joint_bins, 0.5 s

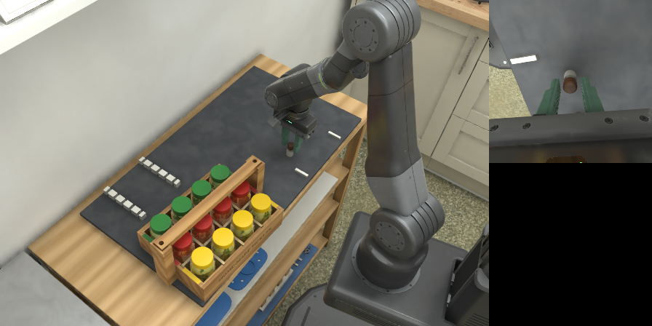R joints 23 32 105 0 43 -97, 396 -217 54, 0 0 -100, 96 -28 0, 29. Torso joints 426. Base. Camera 158 679 1056, 25 -59 -77, -91 -42 3

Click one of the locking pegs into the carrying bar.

128 119 125 128 140 128 0 128 128 128 128
